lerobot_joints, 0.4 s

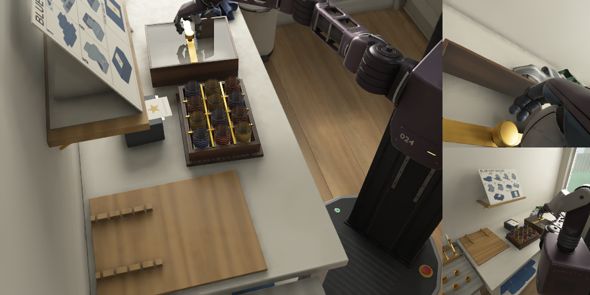R joints 103 120 -94 58 78 -56 4, 95 -773 121, 0 0 -100, 43 -90 0, 40, tips 13 13 104, 20 66 106, 5 66 106, -8 34 55, -17 33 50. Torso joints 592. Base. Camera 940 117 1102, -46 -41 -79, -67 74 0
{"j1.pos": 103.0, "j2.pos": 119.8, "j3.pos": -93.8, "j4.pos": 58.2, "j5.pos": 77.8, "j6.pos": -55.9, "j7.pos": 3.8, "grip.pos": 50, "thumb_x.pos": 13.0, "thumb_y.pos": 13.4, "thumb_z.pos": 104.4, "index_x.pos": 20.1, "index_y.pos": 66.4, "index_z.pos": 105.7, "middle_x.pos": 5.2, "middle_y.pos": 65.6, "middle_z.pos": 105.5, "ring_x.pos": -8.4, "ring_y.pos": 33.9, "ring_z.pos": 55.2, "little_x.pos": -17.5, "little_y.pos": 32.9, "little_z.pos": 50.2, "t1.pos": 591.8, "forward.pos": 0.0, "left.pos": 0.0, "turn_left.pos": 0.0}

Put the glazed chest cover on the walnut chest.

{"j1.pos": 107.9, "j2.pos": 120.0, "j3.pos": -99.0, "j4.pos": 57.1, "j5.pos": 76.7, "j6.pos": -53.6, "j7.pos": 3.1, "grip.pos": 34, "thumb_x.pos": 13.0, "thumb_y.pos": 23.4, "thumb_z.pos": 103.0, "index_x.pos": 19.2, "index_y.pos": 59.5, "index_z.pos": 104.2, "middle_x.pos": 5.2, "middle_y.pos": 59.2, "middle_z.pos": 104.1, "ring_x.pos": -8.4, "ring_y.pos": 33.8, "ring_z.pos": 53.2, "little_x.pos": -17.9, "little_y.pos": 32.9, "little_z.pos": 47.8, "t1.pos": 591.2, "forward.pos": 0.0, "left.pos": 0.0, "turn_left.pos": 0.0}
